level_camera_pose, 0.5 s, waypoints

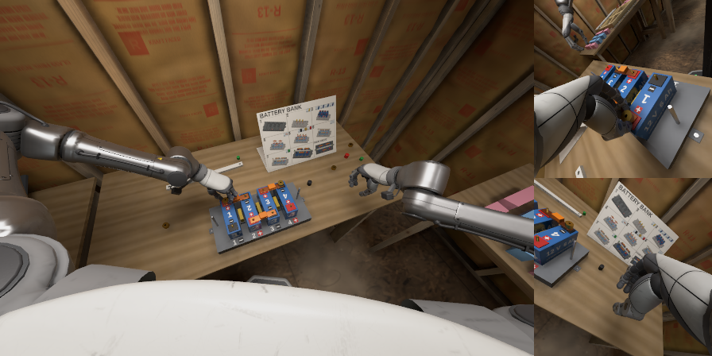R 339 568 347, 0 100 0, -36 0 93, 28, tips 15 29 134, 26 73 135, 7 73 135, -11 43 71. L -169 634 338, 1 100 1, -99 1 12, 14, tips 16 -35 133, 26 -69 136, 6 -63 134, -11 -46 60. Base. Head 5 55. Camera 761, 0 82 57, 100 0 0
R585642337500600500464500593028t500500500i500500500m500500500r500500500 L458659335501600501401501512014t500500500i500500500m500500500r500500500 B500500500 E500500

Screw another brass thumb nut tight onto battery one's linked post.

Rt499500500 L458659334500600500450500587000t502468486i496523491m499511495r500499500 E501500
